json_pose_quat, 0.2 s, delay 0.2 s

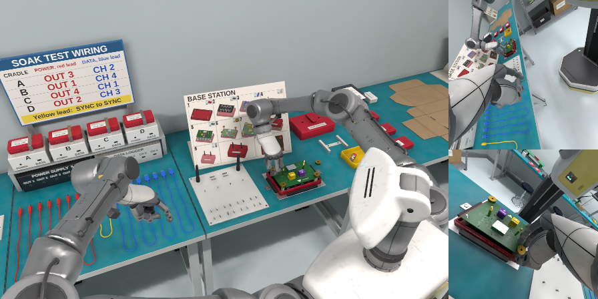R 641 -233 55, 0 0 -100, -98 17 0, 26, tips 15 29 134, 26 71 136, 7 71 135, -11 44 71. L 512 322 231, 0 14 -99, -6 99 14, 0, tips 27 -85 102, 31 -119 131, 6 -44 70, -11 -41 63. Base. Camera -113 455 998, 65 -40 -65, -54 -84 -1
{"right": {"position": [0.641, -0.233, 0.055], "rotation": [0.001, 0.642, -0.766, 0.000], "gripper": 0.026, "thumb": [0.015, 0.029, 0.134], "index": [0.026, 0.071, 0.136], "middle": [0.007, 0.071, 0.135], "ring": [-0.011, 0.044, 0.071]}, "left": {"position": [0.512, 0.322, 0.231], "rotation": [0.003, -0.032, 0.997, 0.072], "gripper": 0.000, "thumb": [0.027, -0.085, 0.102], "index": [0.031, -0.119, 0.131], "middle": [0.006, -0.044, 0.070], "ring": [-0.011, -0.041, 0.063]}, "base": [0.000, 0.000, 0.000]}

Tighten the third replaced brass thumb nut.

{"right": {"position": [0.641, -0.234, 0.054], "rotation": [0.003, 0.641, -0.767, 0.001], "gripper": 0.017, "thumb": [0.016, 0.033, 0.134], "index": [0.026, 0.064, 0.135], "middle": [0.007, 0.067, 0.135], "ring": [-0.011, 0.043, 0.071]}, "left": {"rotation": [0.003, -0.032, 0.997, 0.073], "thumb": [0.027, -0.085, 0.103], "middle": [0.006, -0.043, 0.070], "ring": [-0.010, -0.040, 0.064]}}
